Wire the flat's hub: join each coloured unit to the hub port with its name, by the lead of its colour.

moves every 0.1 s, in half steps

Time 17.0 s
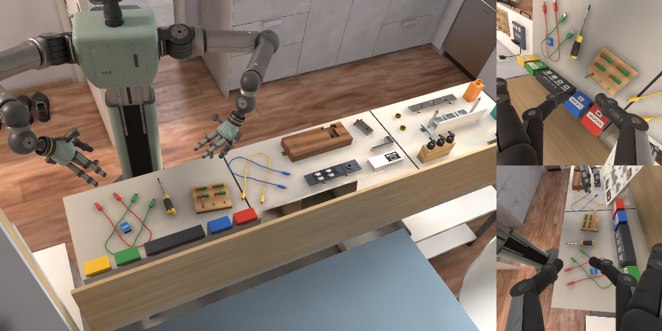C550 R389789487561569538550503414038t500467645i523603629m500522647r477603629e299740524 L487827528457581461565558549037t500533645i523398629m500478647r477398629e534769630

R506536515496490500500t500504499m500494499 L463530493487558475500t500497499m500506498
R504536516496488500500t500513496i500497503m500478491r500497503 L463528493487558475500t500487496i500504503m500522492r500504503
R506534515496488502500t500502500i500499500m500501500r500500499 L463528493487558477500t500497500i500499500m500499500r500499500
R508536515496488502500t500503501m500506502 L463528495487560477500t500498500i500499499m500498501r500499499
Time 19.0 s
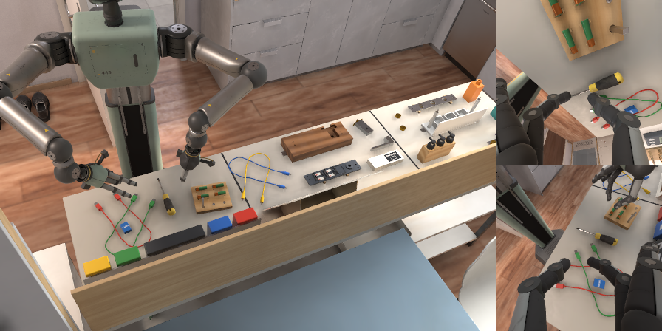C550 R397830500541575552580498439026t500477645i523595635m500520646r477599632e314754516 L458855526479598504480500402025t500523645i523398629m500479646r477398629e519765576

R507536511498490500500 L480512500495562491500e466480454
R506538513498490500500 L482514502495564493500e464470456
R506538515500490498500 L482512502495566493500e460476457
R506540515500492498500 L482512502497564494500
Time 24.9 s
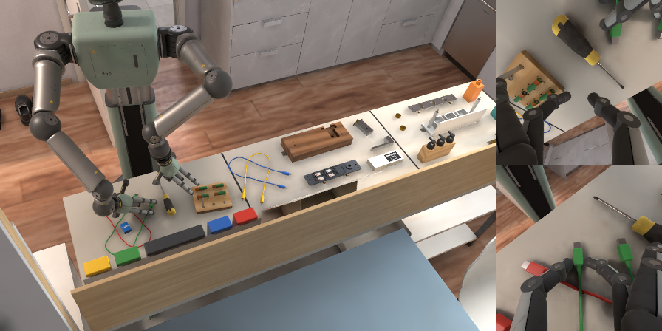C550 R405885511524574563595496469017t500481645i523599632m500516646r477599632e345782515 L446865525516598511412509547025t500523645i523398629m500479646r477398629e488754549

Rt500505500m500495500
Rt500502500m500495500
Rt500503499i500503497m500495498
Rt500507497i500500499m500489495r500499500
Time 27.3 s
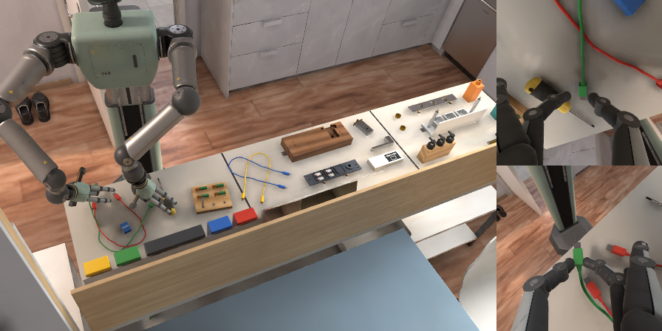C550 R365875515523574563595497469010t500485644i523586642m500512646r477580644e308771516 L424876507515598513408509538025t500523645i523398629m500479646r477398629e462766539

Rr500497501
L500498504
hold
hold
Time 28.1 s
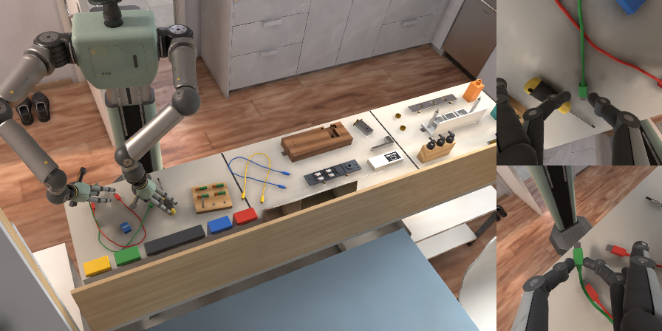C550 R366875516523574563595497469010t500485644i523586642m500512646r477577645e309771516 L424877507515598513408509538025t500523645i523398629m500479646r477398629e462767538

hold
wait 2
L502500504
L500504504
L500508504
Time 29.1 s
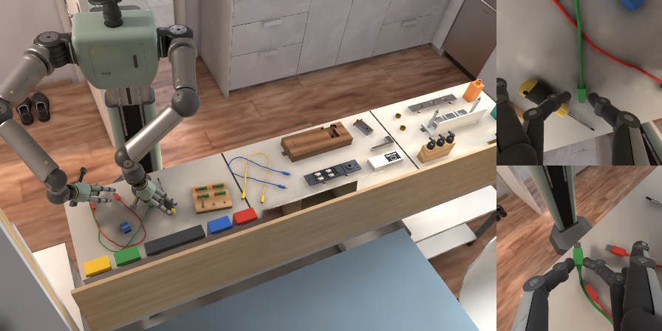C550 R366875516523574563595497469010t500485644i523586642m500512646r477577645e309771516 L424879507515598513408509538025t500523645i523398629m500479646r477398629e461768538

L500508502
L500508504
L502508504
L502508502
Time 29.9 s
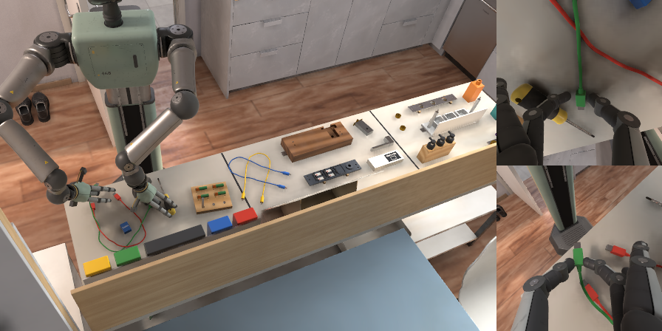C550 R366875516523575563595497469010t500485644i523586642m500512646r477577645e309771516 L424883507515598513408509538025t500522645i523398629m500479646r477398629e460771538

L502498502
hold
L502498502t500501500
hold
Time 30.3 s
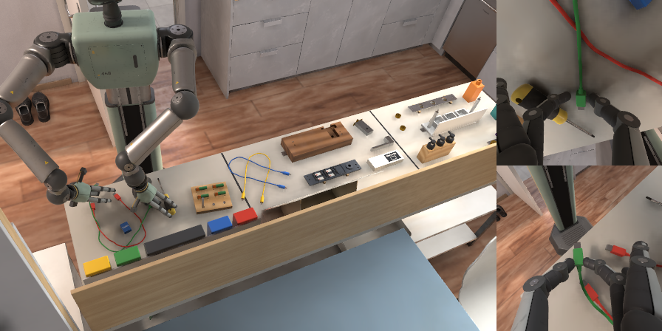C550 R366875516523574563595497469010t500485644i523586642m500512646r477577645e309771516 L424883507515598513408509538025t500522645i523398629m500479646r477398629e460771538

hold
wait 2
L500500502t500498500m500501500
Lt500495500m500505500
hold
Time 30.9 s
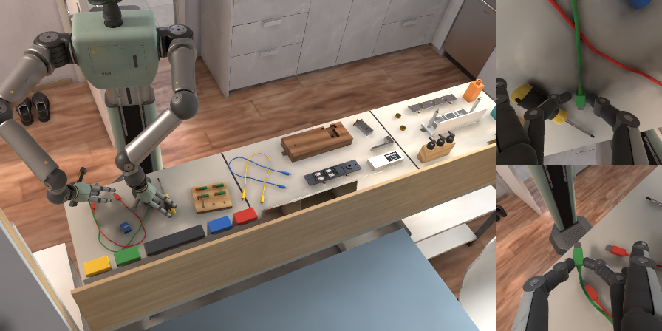C550 R366875516523574563595497469010t500485644i523586642m500512646r477577645e309771516 L424883507515598513408509538021t500520645i523398629m500482647r477398629e460771538

Lt500495500m500505500
Lt500495500m500505500
Lt500495500m500505500
L502498504t500499500m500501500
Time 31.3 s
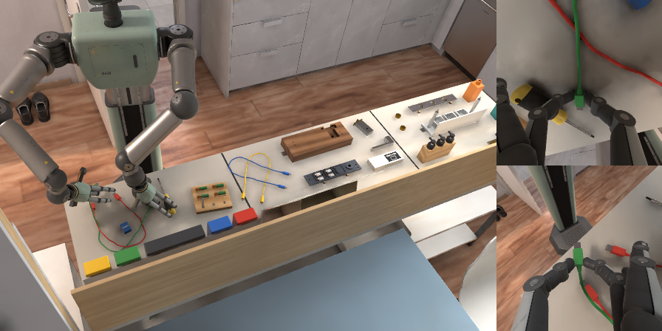C550 R366875516523574563595497469010t500485644i523586642m500512646r477577645e309771516 L424883507515598513408509538014t500517645i523398629m500485647r477398629e460771538

Lt500497498i500501501m500506497r500501501
Lt500493497i500504504m500513494r500505504
Lt500490496i500506505m500516493r500506505
Li500506505r500506505
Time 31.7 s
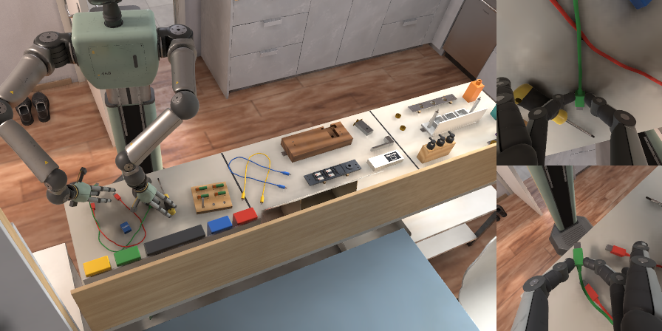C550 R366875516523574563595497469010t500485644i523586642m500512646r477577645e309771516 L424883507515598513408509538011t500516645i523402633m500487646r477402633e460771538

Lt500490496i500506505r500506505
Li500506505r500507505
Li500507505r500507504
Lr500507504
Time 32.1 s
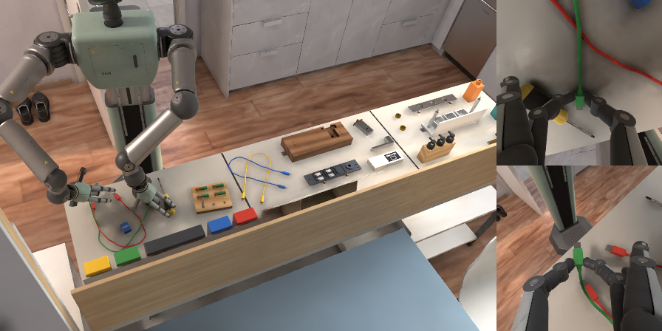C550 R366875516523574563595497469010t500485644i523586642m500512646r477577645e309771516 L424883507515598513408509538011t500516644i523409639m500487646r477408637e460771538

Lr500507504
Li500504503r500507504
L500496502t500487494i500504502m500519491
R502492500 L500484498t500476488i500501501m500533480r500505503
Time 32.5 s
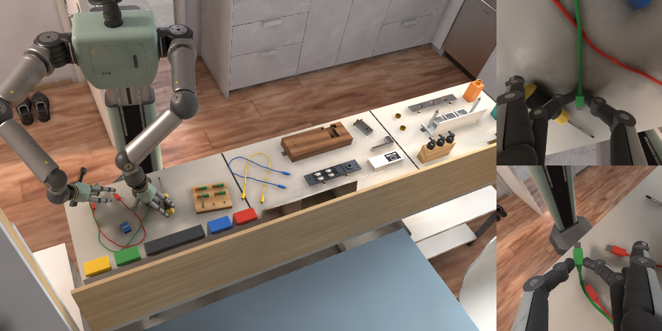C550 R366875515523574563595497469010t500485644i523586642m500512646r477577645e309771516 L424883507515598513408509538010t500515644i523414642m500487646r477412639e460771538

R505486493498498498500 L499466494t500468481i500499499m500545467r500505503
R508478483491488491500 L501450492t500468480i500501500m500545466r500504503
R509472475484476482500 L503442492500496500500i500499499r500505503
R508468471474466473500 L505446495496484499500t500469481r500506503
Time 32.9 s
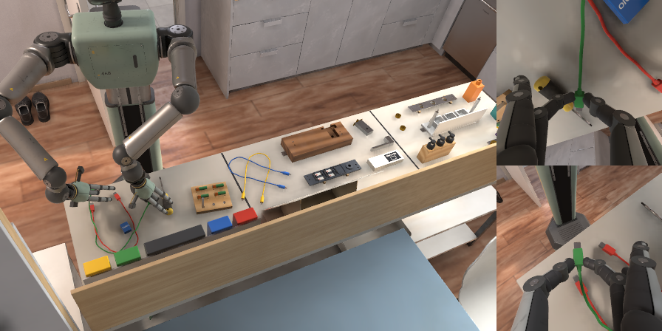C550 R367870510523578559597485482010t500485644i523586642m500512646r477577645e309767516 L424872505515598513407509536009t500514643i523416643m500487645r477418643e461765538

R509470473470458469500e490476503 L506452497490470497500r500505503e512466502
R507470475468454470500t500518491m500474487r500501500 L504460500488462498500e511468505
R507472477468452472500t500522489m500470483 L504462500490458497500e517476506
R507472477469452476500t500525487m500465479e498478502 L506464499488458500500e513478506
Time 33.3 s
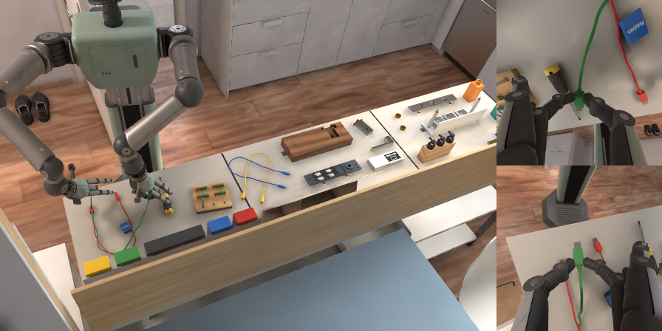C550 R368865505523584548592466517010t500485644i523586642m500512646r477578645e307760517 L424864504514599509401513510009t500514643i523415642m500487645r477421645e465758540

R507472477469450478500t500527484m500461474 L508466499488456500500e511470507
R505472477469448478500t500530482m500457470 L508466499488456500500e511474507
R505472479469446480500t500532480m500454465e499476504 L506468503488456500500
R504472481469446482500e495484505 L506468503488454500500
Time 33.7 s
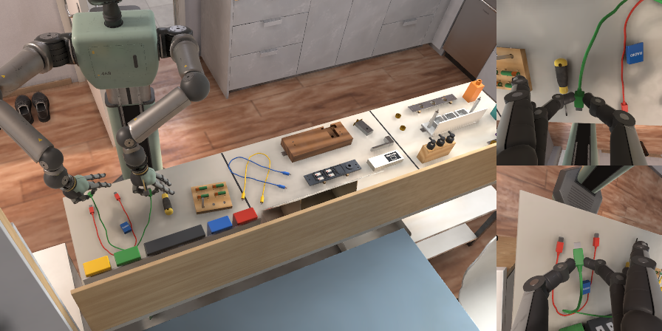C550 R370859498520592535567461563009t500486644i523586642m500512646r477578645e305755518 L426857503512599503405512472009t500514643i523415642m500487645r477422645e469752542

R504472481472448483500 L506470501488454500500e511476509
R503470479470446486500 L508470501488454501500e511474509
R502472482470444488500e499478504 L506470503488454501500e517484510
R504472483470444490500e493488505 L506470503488452501500e515486508
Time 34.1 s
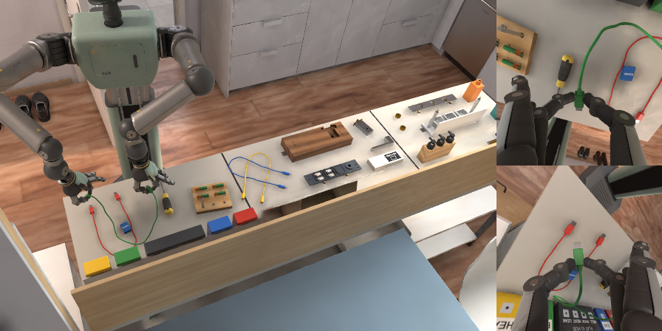C550 R370853493519596522531473591009t500486644i523586642m500512646r477578645e303749520 L427850503511599498421507440009t500514643i523415642m500487645r477422645e473748544

R502470484470444490500 L508470501488450503500e511476511
R502468482471444492500 L506470501488450503500e516478512
R500472484471444494500e493482507 L506472503488450503500e517490510
R502470484469444494500e487492508 L506472503487450506500e518488512
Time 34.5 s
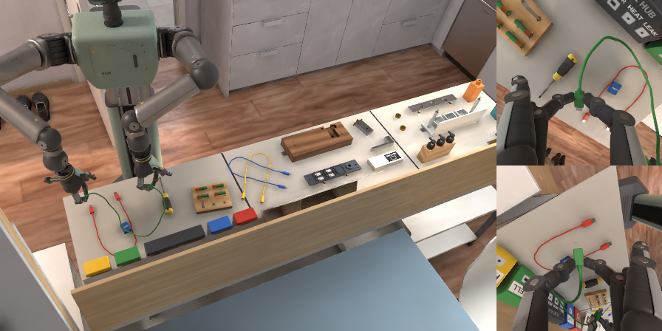C550 R370848489518598510493492599009t500486644i523586642m500512646r477578645e301744522 L428845503510599494445500416009t500514643i523415642m500487645r477422645e477743546

R500470484469444496500 L508472503487448506500e514476514
R498470486469444498500 L508472503487446508500e514478514
R500470488470446500500 L507472505487446508500
R500468486468444500500e479496511 L509472505487444510500
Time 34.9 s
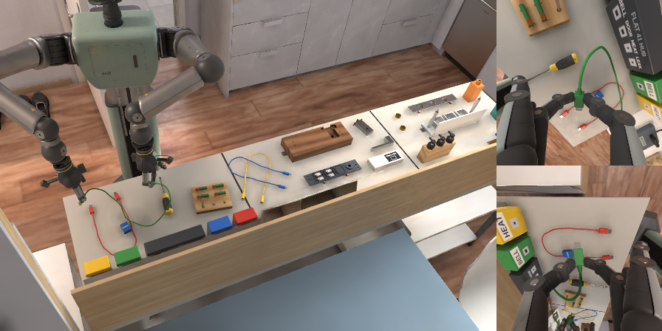C550 R370841484520598492448517584009t500486644i523586642m500512646r477578645e297740525 L430838503508599486488487402009t500514643i523415642m500487645r477422645e481739550

R498468486468444502500e473502511 L508472503487442512500e518488514
R496468486466446504500 L508472503487442512500e514478516
R496468486466446504500 L509472505489442511500e514484514
R497468488467446506500 L509472505488440514500e520494514
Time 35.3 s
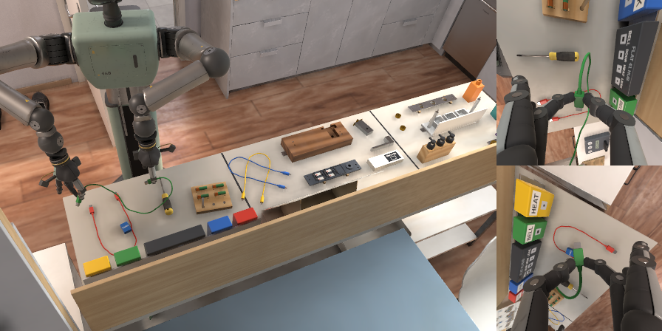C550 R369834480523594477419532549009t500486644i523586642m500512646r477578645e291738529 L432832503506598480533479408009t500514643i523415642m500487645r477422645e485735553

R497468490465448508500e474500515 L508472503488440516500
R497470492463450511500e469512514 L509474505488440516500
R495470491463450511500 L509474505488438518500e514482518
R495472493465452512500 L508476503488440518500e512478519
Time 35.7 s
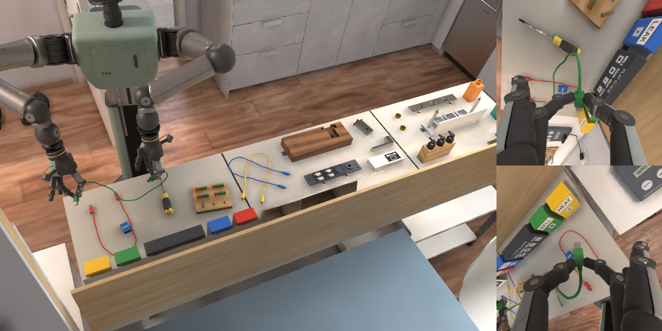C550 R368828477528588462406532505009t500486644i523586642m500512646r477578645e284739533 L433827503504596474573479435009t500514643i523415642m500487645r477422645e490734557

R495472495464454515500e475510513 L508474503488440520500e518492516
R496476497464456519500e473522511 L509476505489440522500e522504513
R496478497464458521500 L509478505489442522500e522504513
R498482496465460523500 L509480505489442522500e520506512
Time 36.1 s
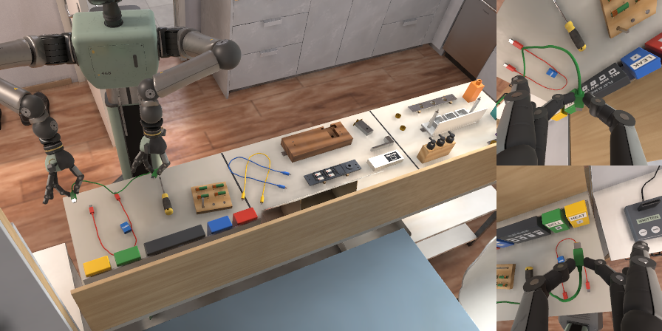C550 R367823476531580448407515467009t500486644i523586642m500512646r477578645e279741537 L435822503502594467596489475009t500514643i523415642m500487645r477422645e494732561

R498484498467462522500 L509482505489442524500e520506512
R498490502474470519500 L509486505491444523500
R500494504481480512500 L507488505493450521500
R500498504491490507500t500529483m500456468r500499500 L507496505494466515500
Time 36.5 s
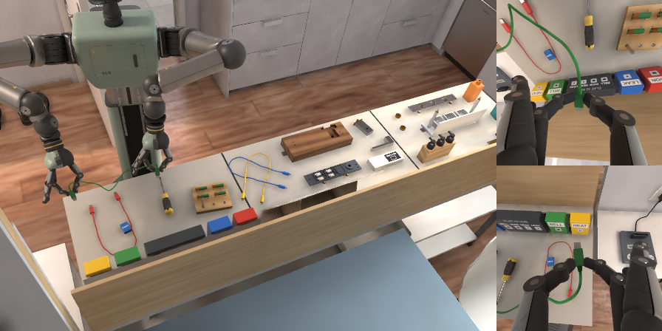C550 R367821475532574441415496448009t500486644i523586642m500512646r477578645e276741539 L436819504501592461599505514009t500514643i523415642m500487645r477422645e498734563

Rt500524487i500501499m500462475r500497501 L504502503497484506500
Rt500519491i500499500m500469483r500495502
Rt500514494i500501500m500476488
Ri500504498r500499500
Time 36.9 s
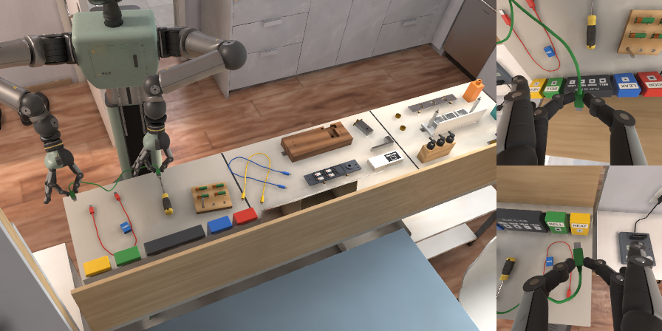C550 R367821475532574441415495448010t500485644i523584643m500513646r477574647e276741539 L437820504501592461598506518009t500514643i523415642m500487645r477422645e499734564

Rr500502499
hold
hold
hold
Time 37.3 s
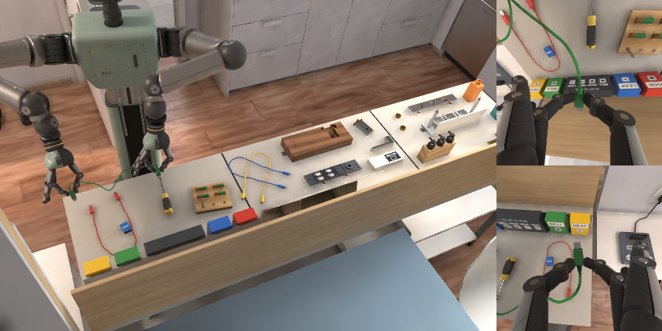C550 R367821475532574441415495448010t500485644i523586642m500513646r477576646e276741539 L437820504501592461598506518009t500514643i523415642m500487645r477422645e499734563

Ri500503498r500502499 L510496497504498503500
R500500500498500498500 L523500491509496505500
R501502492491498495500 L540528481513494506500
R506510481483496490500 L553560471515494506500
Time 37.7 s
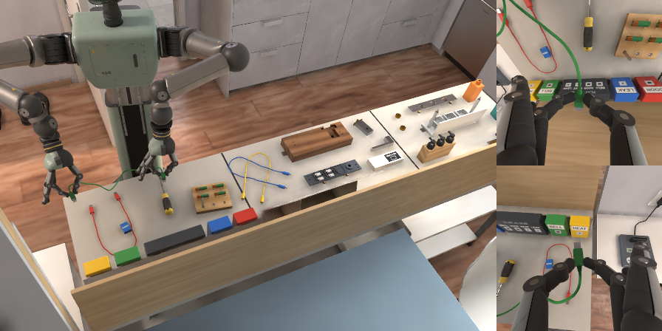C550 R367821474534571438415495447010t500485644i523587642m500513646r477577645e275743539 L443824500499595468597508522009t500514643i523415642m500487645r477422645e502737564

R525536473476498487500 L556580467513494506500e513548490
R545562470476500487500t500517492m500473486 L552586467511494505500
R561578474480504488500t500521490m500468482 L547582470511494505500
R570582479485510490500t500524488m500464478 L541574473508496503500
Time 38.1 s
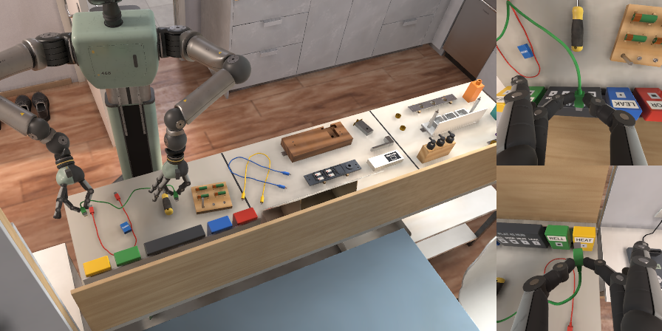C550 R377835467538557427414494450009t500485644i523587642m500512646r477577645e278755532 L453842493497597477596510527009t500514643i523415642m500487645r477422645e504748562

R577582484489514491500t500527485m500460473e600556427 L535566477504498501500
R579584488491516493500t500530483m500457469 L530562480504498501500
R579582488491516493500t500532480m500454464 L528556478504498503500
R577586488493514493500 L526558479504498501500e483532480
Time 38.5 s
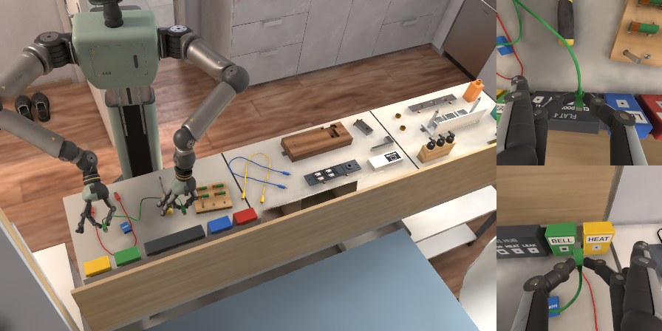C550 R391852463532551420409495460009t500486644i523587642m500512646r477577645e300768519 L459855488495598481595510529009t500514643i523415642m500487645r477422645e503757559

R573588485493510493500 L523560477504498501500e479530478
R564588484493508495500t500531481 L519558475
R550576484496504497500 L517552478500498500500
R534556484 L512542482
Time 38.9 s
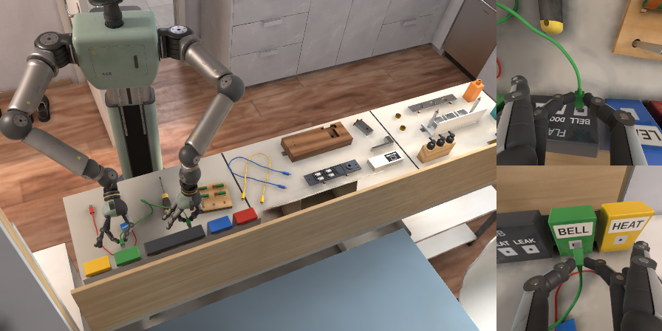C550 R406872458529546416406497466009t500486644i523587642m500513646r477577645e321782514 L464869482495598483595510531009t500514643i523415642m500487645r477422645e499763555

R517534490498500498500 L507530489
R504512498 L501516494500500500500
Rt500529483i500502499m500455467 L500506498
Rt500524488i500500499m500461475r500497501
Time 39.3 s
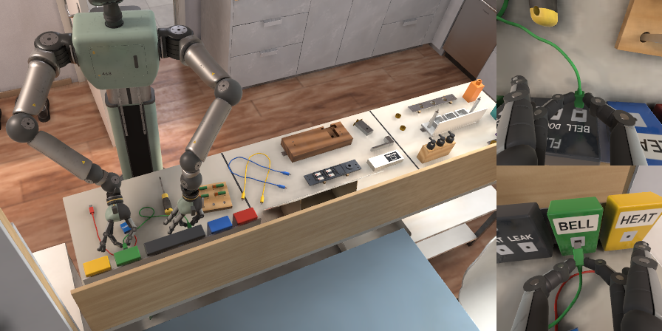C550 R407875457529545416406497466009t500486644i523587641m500513646r477577645e325785515 L465873480495598483595510531009t500514643i523415642m500487645r477422645e497767553

Rt500518491i500498501m500469482r500494502
Rt500514494m500475487r500496502
Ri500496502r500500501
Ri500497501r500503499
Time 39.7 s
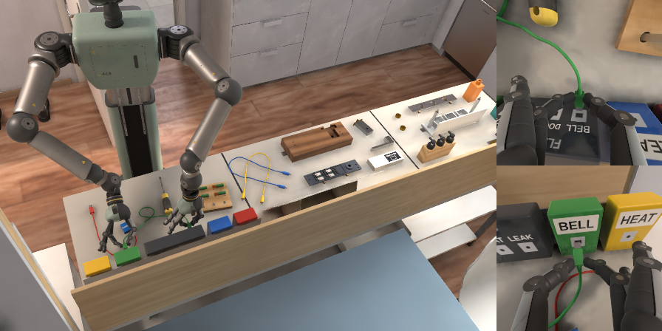C550 R407875457529546416406497466010t500485644i523583643m500513646r477575647e325785514 L465873480495598483595510531009t500514643i523414642m500487645r477422645e497767553

L498496502
R496498500i500498501r500502499 L496496502
Ri500496502r500502499
hold
hold
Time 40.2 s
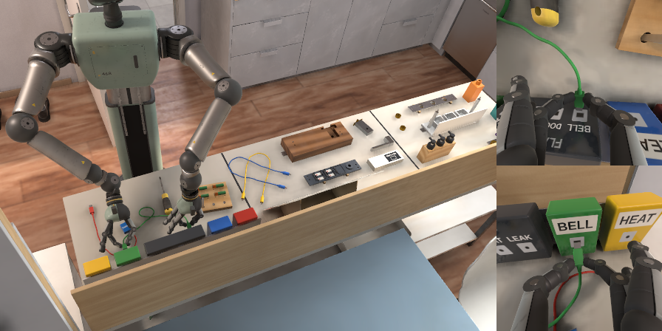C550 R407875457529545416406497466010t500485644i523579645m500513646r477577645e325785514 L465873480495598483595510531009t500514643i523414642m500487645r477422645e497767553

R498500498 L501498496
R497502494500498500500 L505496491500500498500
R501502494 L505496491
R503500494 L503498492
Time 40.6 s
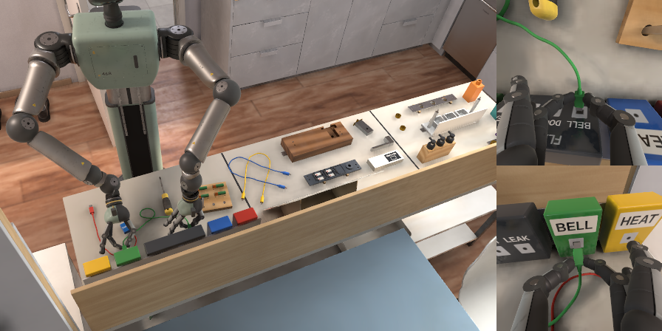C550 R407875455530546416406497465010t500485644i523579645m500513646r477577645e325785514 L466872478496598483595510530009t500514643i523414642m500487645r477422645e496767552

R503498494 L505498491
R503498492 L503498494
R503498494 L503498496
R503498496 L501498496
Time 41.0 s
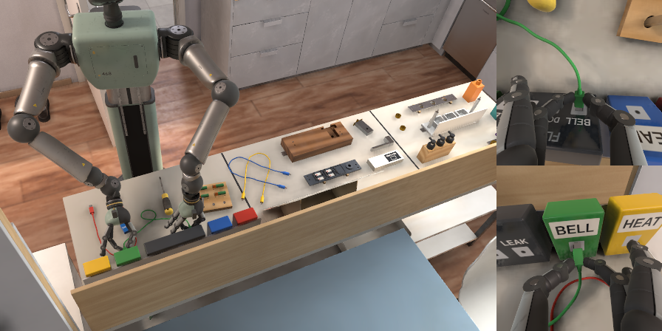C550 R408875453530546416406497465010t500485644i523579645m500513646r477577645e326786514 L467873476496598483595510531009t500514643i523414642m500487645r477422645e495767551

hold
L500498498500500500500
Ri500499500
hold
hold
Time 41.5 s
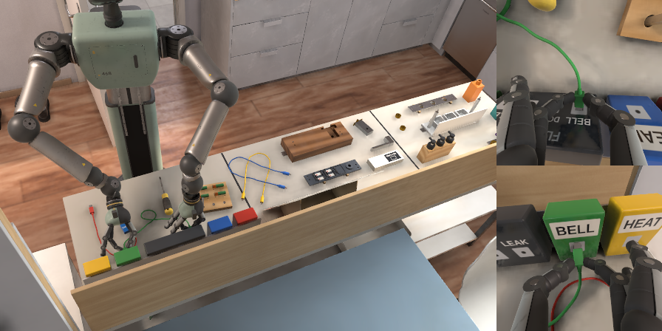C550 R408875453530546416406497465010t500485644i523578645m500513646r477577645e326786515 L467873476495599483595510531009t500514643i523414642m500487645r477422645e494768551

Rt500519491m500470483 L500498496
Rt500522489m500466479 L501498492
Ri500499500m500467480 L503498490
Rt500516493i500498501m500475487r500498501 L503498490
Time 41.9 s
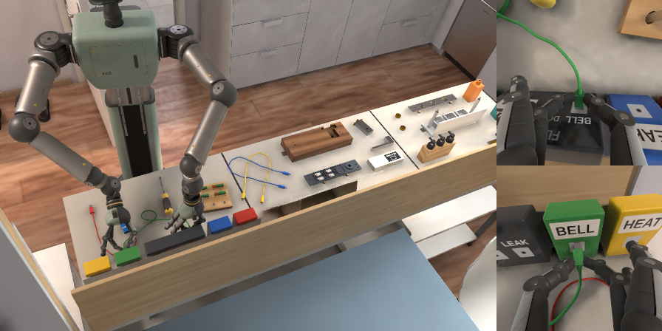C550 R408875453530546416406497465009t500485644i523577645m500512646r477577645e326786515 L467873475495599484595509531009t500514643i523414642m500487645r477422645e493768550

Rt500515494i500499500r500499500 L504498487
L504498485
Ri500501500r500501500 L506496483
L508496481
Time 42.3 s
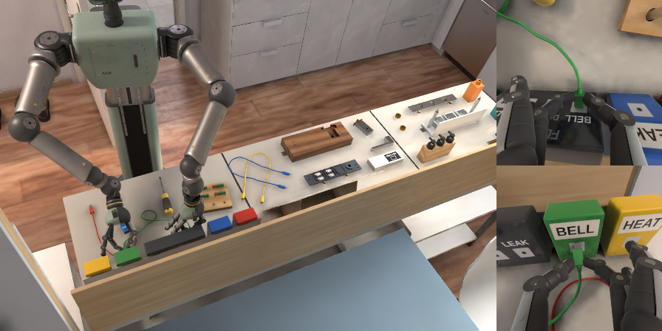C550 R408875453530545416406497465010t500485644i523576645m500512646r477576645e327786515 L467873474495599484595509531009t500514643i523414642m500487645r477422645e492769550

L507496479
L507496479
L509496479
L509496477
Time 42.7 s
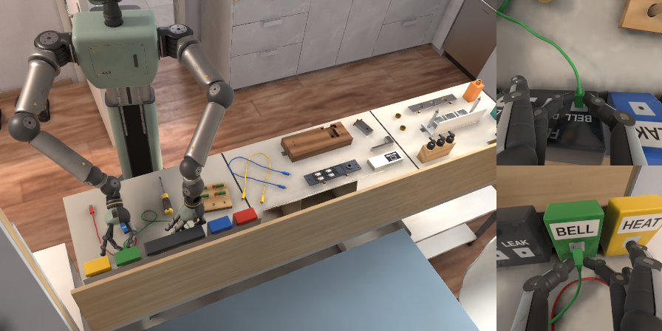C550 R408875453530545416406497465010t500485644i523577646m500512646r477577645e327786515 L467873473495599485595509530009t500514643i523414642m500487645r477422645e491769549

L511494476
hold
hold
R501502494
R503504492500498502500
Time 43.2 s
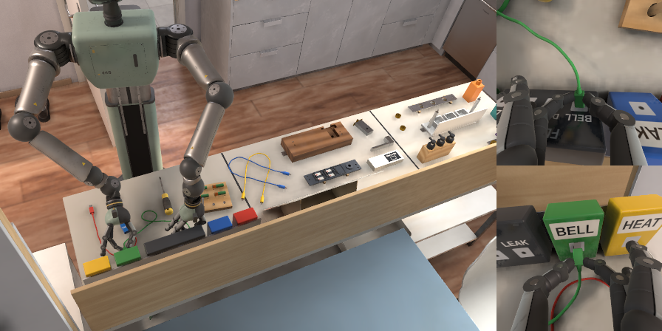C550 R408875453530545416406497465010t500485644i523577646m500512646r477577645e327786515 L468873473495599485595509530009t500514643i523414642m500487645r477422645e490769549

R505502489t500518492m500473486
R506500487t500521490m500469482
R506498485t500524488m500464478
R508496483t500527485m500460473
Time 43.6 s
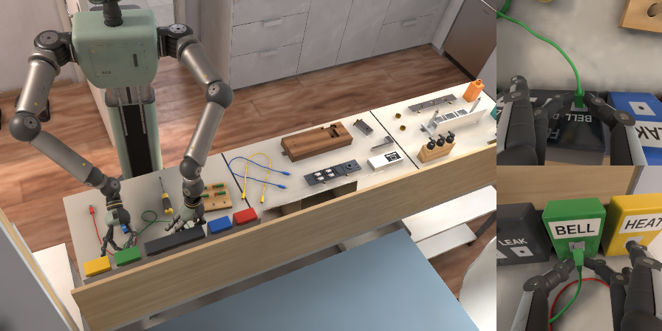C550 R408876452531546417407497464009t500486644i523577646m500512646r477577645e327787515 L467873473495599485595509530009t500514643i523414642m500487645r477422645e490769549

R507496479t500529483m500457469
R509494477t500532481m500454464
R511494474
R511492472t500531481m500454465
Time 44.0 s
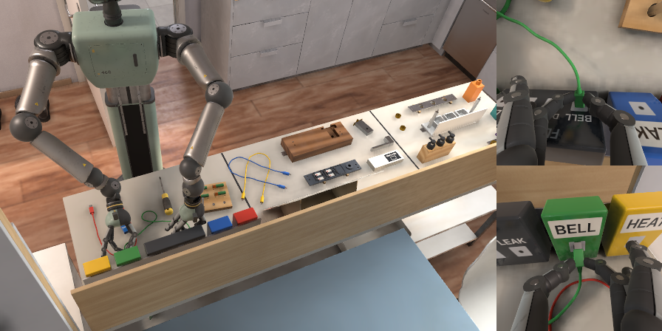C550 R409877452531547417407496464008t500486643i523577646m500512646r477577645e328787515 L467873473495599485595509530009t500514643i523414642m500487645r477422645e490770549

R512490470
R512488466
R512490468
R507504489 L511494476
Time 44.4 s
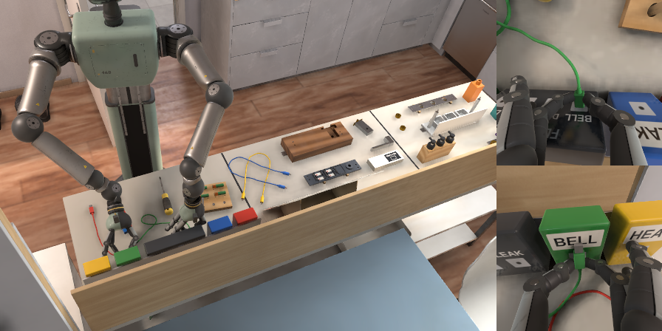C550 R410875448531545416407497464008t500487643i523578645m500513646r477577645e330787515 L468873473495599485595510530009t500513643i523414642m500487645r477421645e490769549

L511494476
hold
hold
hold
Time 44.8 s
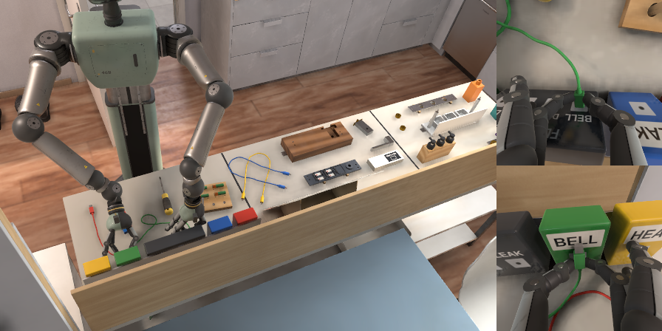C550 R411875448530545416407497464008t500487643i523578645m500513646r477577645e330787515 L468873473495599485595509530009t500513643i523414642m500487645r477421645e490770549

R501500496
R500500500
R498502502t500524487m500462476
Rt500509496m500485494
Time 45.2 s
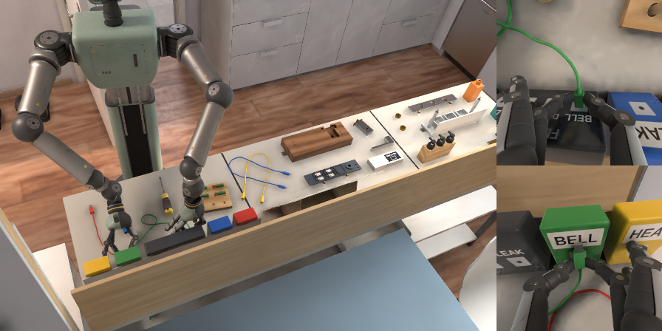C550 R410875448531545416407497464009t500486643i523578645m500513646r477577645e329787515 L468873473495599485595509530009t500513643i523414642m500487645r477421645e490770549

R500502498t500499500m500499500
Rm500500499
Rm500500499
Rt500500499
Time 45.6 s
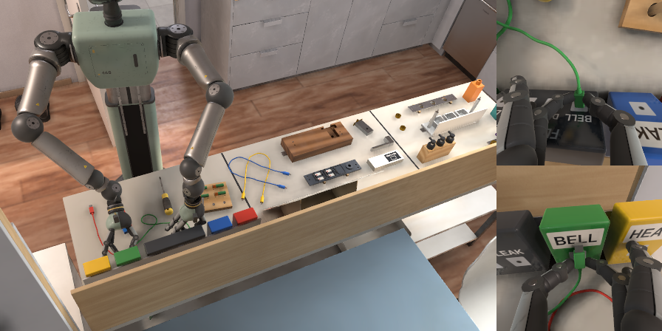C550 R410875448531545416407497464013t500484644i523578645m500515646r477577645e329787515 L468873473495599485595510530009t500513643i523414642m500487645r477421645e490769549

Rt500498500m500502500
Rt500497500m500502500
Rt500497500m500502500
hold
